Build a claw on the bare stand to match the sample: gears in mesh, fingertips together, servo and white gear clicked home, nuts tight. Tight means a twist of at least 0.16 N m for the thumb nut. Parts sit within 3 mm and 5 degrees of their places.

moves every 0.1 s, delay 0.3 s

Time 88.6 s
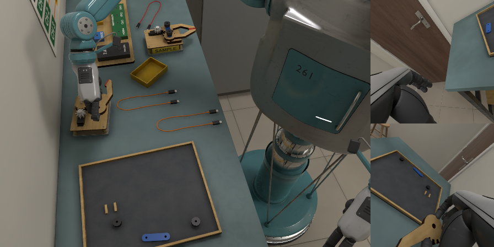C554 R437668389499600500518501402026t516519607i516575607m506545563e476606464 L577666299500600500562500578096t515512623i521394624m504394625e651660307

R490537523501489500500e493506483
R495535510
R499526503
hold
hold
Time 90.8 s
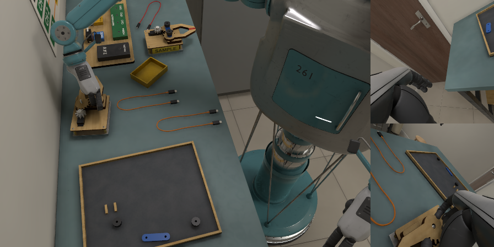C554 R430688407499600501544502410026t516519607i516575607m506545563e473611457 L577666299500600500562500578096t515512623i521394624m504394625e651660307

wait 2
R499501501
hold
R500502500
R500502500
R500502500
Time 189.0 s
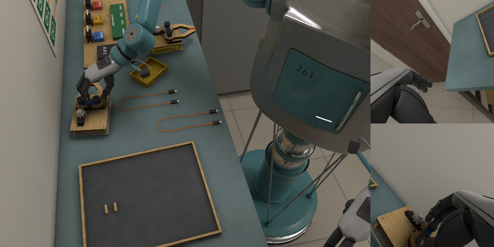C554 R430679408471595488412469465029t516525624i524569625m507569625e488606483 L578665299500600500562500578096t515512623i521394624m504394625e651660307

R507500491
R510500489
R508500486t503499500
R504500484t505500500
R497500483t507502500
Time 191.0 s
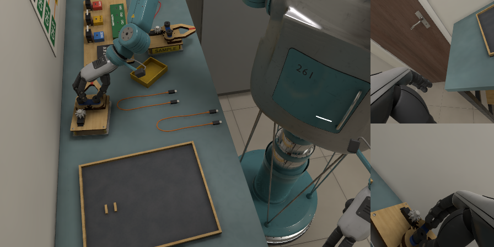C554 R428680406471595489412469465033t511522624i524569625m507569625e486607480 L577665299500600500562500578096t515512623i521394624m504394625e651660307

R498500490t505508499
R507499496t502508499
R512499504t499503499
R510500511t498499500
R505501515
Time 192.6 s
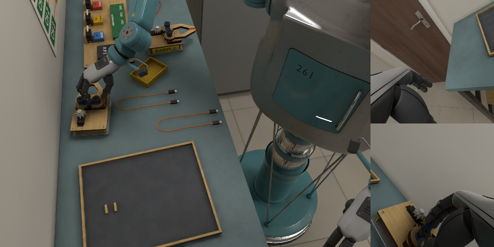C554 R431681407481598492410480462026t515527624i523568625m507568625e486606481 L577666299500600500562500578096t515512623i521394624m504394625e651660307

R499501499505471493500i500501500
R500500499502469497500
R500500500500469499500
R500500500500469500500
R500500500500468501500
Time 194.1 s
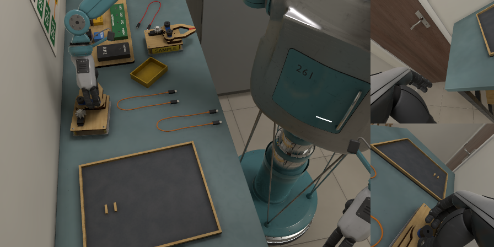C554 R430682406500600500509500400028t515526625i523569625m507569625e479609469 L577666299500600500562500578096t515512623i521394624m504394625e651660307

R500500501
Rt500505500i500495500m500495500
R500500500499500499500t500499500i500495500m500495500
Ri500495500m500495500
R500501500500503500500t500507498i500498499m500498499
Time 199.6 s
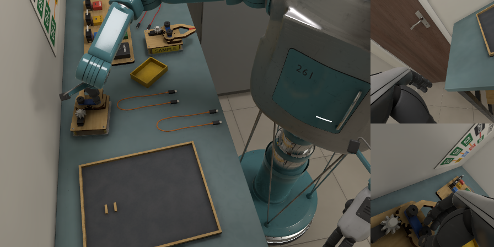C554 R430679406500600500460500592022t515528624i525564625m506566625e471615447 L577666299500600500562500578096t515512623i521394624m504394625e651660307

R515462504500490500500i499504500
R528468506500482500500t500499500
R535481508501478500500
R535493508501478499500
R530500506500481499500
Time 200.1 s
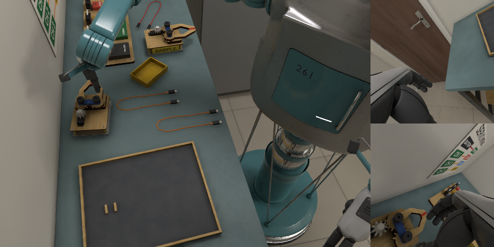C554 R436662408499600500447500585045t515517624i524576625m506577625e473609455 L577666299500600500562500578096t515512623i521394624m504394625e651660307

R523501504500485499500
R513501503500492499500
hold
hold
hold
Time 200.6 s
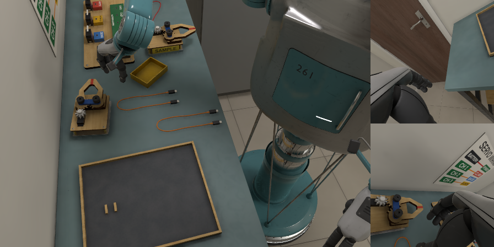C554 R450660411499600500425499566045t515517624i524576625m506577625e477607466 L578666299500600500562500578096t515512623i521394624m504394625e651660307

hold
hold
hold
hold
hold
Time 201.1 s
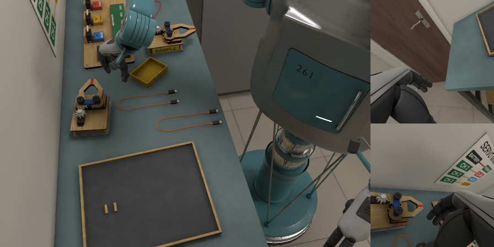C554 R450660411500600500425500566045t515517624i524576625m506577625e477607466 L577666299500600500562500578096t515512623i521394624m504394625e651660307

hold
hold
hold
hold
hold
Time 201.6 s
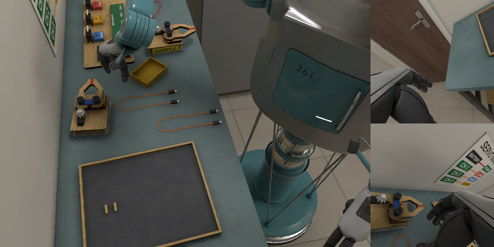C554 R450660411500600500425500566045t515517624i524576625m506577625e477607466 L577666299500600500562500578096t515512623i521394624m504394625e651660307

done
